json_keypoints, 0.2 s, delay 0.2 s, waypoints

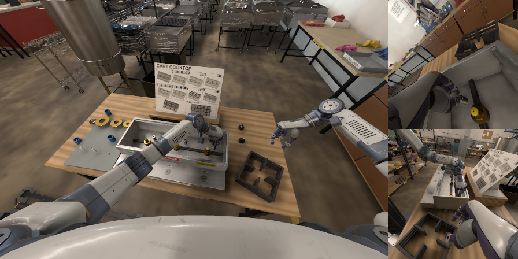R 441 -389 1012, -44 23 -87, 46 89 0, 17, tips 15 24 124, 15 70 125, 6 43 74, -10 40 66, -21 39 59. L 532 -122 878, 0 -7 -100, -8 99 -7, 1, tips 16 -38 124, 24 -56 126, 7 -52 125, -10 -43 56, -22 -42 50. Base. Head 0 52. Camera 125 0 1523, 62 0 -79, 0 -100 0
{"right": {"points": [494.1, -416.9, 1115.9, 432.6, -406.0, 1011.8, 449.8, -372.9, 1011.8], "thumb": [14.9, 24.2, 124.2], "index": [15.0, 69.5, 125.2], "middle": [6.2, 43.5, 73.9], "ring": [-10.0, 40.4, 65.8], "little": [-21.0, 39.3, 59.3]}, "left": {"points": [531.8, -113.1, 997.8, 530.8, -111.4, 877.3, 532.5, -132.5, 878.9], "thumb": [15.9, -38.0, 124.2], "index": [24.1, -56.0, 125.8], "middle": [6.5, -52.3, 124.7], "ring": [-10.1, -43.2, 55.7], "little": [-21.9, -41.7, 50.5]}, "base": [0.0, 0.0, 0.000], "head": [-0.001, 0.907]}

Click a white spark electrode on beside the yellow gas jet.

{"right": {"points": [493.6, -416.5, 1116.5, 432.6, -405.9, 1012.0, 449.9, -372.6, 1012.1], "thumb": [14.7, 24.3, 124.2], "index": [14.9, 68.5, 125.4], "middle": [6.1, 43.6, 74.2], "ring": [-10.1, 40.5, 65.8], "little": [-21.2, 39.3, 58.5]}, "left": {"points": [532.0, -113.2, 993.3, 531.0, -111.9, 872.9, 532.5, -131.8, 874.4], "thumb": [18.4, -62.6, 112.9], "index": [21.1, -41.2, 119.6], "middle": [5.4, -41.7, 118.7], "ring": [-10.3, -42.6, 56.0], "little": [-21.3, -41.3, 50.7]}, "base": [0.0, -0.1, 0.000]}
